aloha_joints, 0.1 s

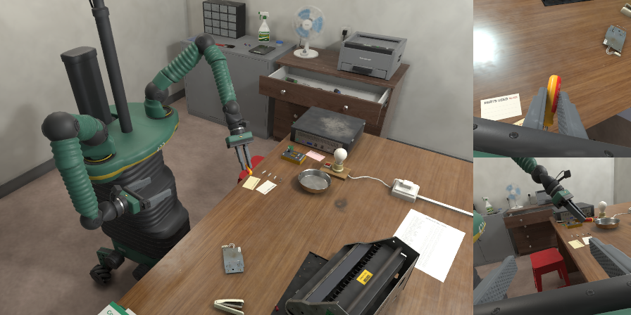R joints 54 50 5 123 52 84 4, 343 -202 955, 24 96 -12, 97 -24 7, 110. L joints 47 45 49 120 145 -1 -19, 559 125 902, 49 -41 -76, -64 -77 0, 18. Torso joints 619. Base. Camera 1054 -934 1785, -37 72 -58, 89 45 -1
[0.817, 0.783, 0.860, 2.100, 2.525, -0.013, -0.340, 0.16, 0.950, 0.874, 0.091, 2.144, 0.906, 1.467, 0.074, 1.00, 0.619, 0.000, 0.000, 0.000]

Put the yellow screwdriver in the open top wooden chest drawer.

[0.811, 0.781, 0.856, 2.100, 2.526, -0.011, -0.338, 0.11, 0.951, 0.876, 0.090, 2.140, 0.905, 1.469, 0.075, 1.00, 0.619, -0.042, 0.048, 0.036]
